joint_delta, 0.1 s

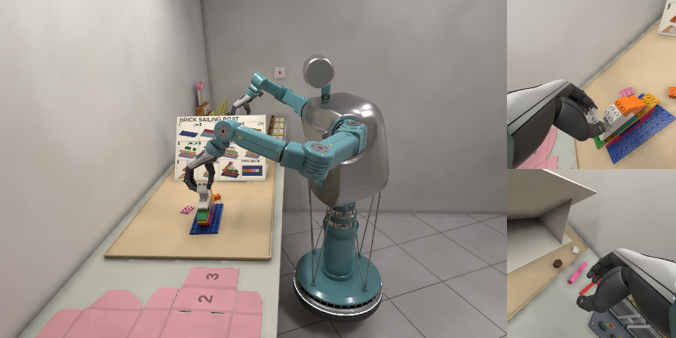R joints 124 85 -80 132 83 -91 54, 428 -352 197, 0 1 -100, 99 -14 0, 40, tips 15 19 124, 21 74 125, 4 74 125. L joints 103 49 -73 82 75 -73 21, 652 298 154, 0 0 -100, -98 20 0, 27, tips 15 -26 124, 21 -67 125, 4 -68 125. Torso joints 215. Base. Camera 618 1266 617, -13 -91 -40, -98 17 -5

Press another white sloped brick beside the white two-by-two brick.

R500500500500500500500501t500500500i500500500m500500500 L500496500494497500502485t501486496i500509497m500505499
